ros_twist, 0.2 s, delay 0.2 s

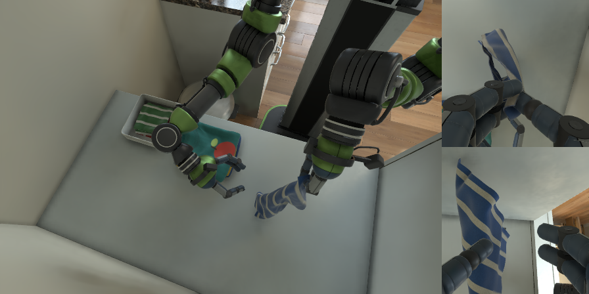R 547 -163 169, -35 74 -58, -89 -46 -5, 44, tips 0 -31 146, 12 30 147, -12 30 147. L 532 -11 333, 21 2 -98, 97 12 21, 0, tips 0 3 145, 12 -2 146, -12 -4 147. Base. Camera 708 -108 831, -32 -20 -93, -43 90 -5

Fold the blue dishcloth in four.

right_twist: {linear: {x: 0.000, y: 0.000, z: 0.000}, angular: {x: 0.00, y: 0.00, z: 0.00}}
right_gripper: {position: 0.044}
right_thumb: {thumb_x: 0.000, thumb_y: 0.000, thumb_z: 0.000}
right_index: {index_x: 0.000, index_y: 0.000, index_z: 0.000}
right_middle: {middle_x: 0.000, middle_y: 0.000, middle_z: 0.000}
left_twist: {linear: {x: 0.004, y: 0.007, z: 0.027}, angular: {x: -0.23, y: 0.00, z: 0.13}}
left_gripper: {position: 0.000}
left_thumb: {thumb_x: 0.000, thumb_y: 0.000, thumb_z: 0.000}
left_index: {index_x: 0.000, index_y: 0.000, index_z: 0.000}
left_middle: {middle_x: 0.000, middle_y: 0.000, middle_z: 0.000}
cmd_vel: {linear: {x: 0.000, y: 0.000}, angular: {z: 0.00}}
